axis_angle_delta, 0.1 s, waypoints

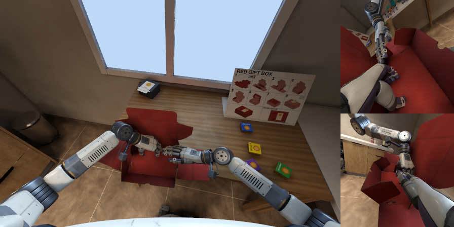R 363 -38 32, -20 45 -87, 52 80 30, 29, tips 55 104 74, 27 143 97, 4 153 101, -18 145 97, -40 121 86. L 432 106 19, 1 5 -100, -1 100 5, 51, tips 15 -14 124, 21 -79 125, 4 -80 125, -12 -80 121, -27 -82 109. Base. Head 0 50. Camera 124 0 709, 65 0 -76, 0 -100 0

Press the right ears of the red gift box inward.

right position: -0.1 0.0 -0.4; rotation: 0.00 0.99 0.17 2.0; gripper: 3.0; index: 0.0 0.0 0.0; middle: 0.0 0.0 0.0; ring: -0.1 0.0 0.0; little: -0.2 -0.3 0.3
left position: 0.0 0.2 -0.6; rotation: 0.98 0.17 -0.06 1.4; gripper: 5.4; thumb: -0.1 0.0 0.0; index: 0.0 -0.8 0.0; middle: 0.0 0.0 0.0; ring: 0.0 0.0 0.0; little: 0.0 0.0 0.0
base: 0.0 0.0 0.0
head: 0.0 -0.2
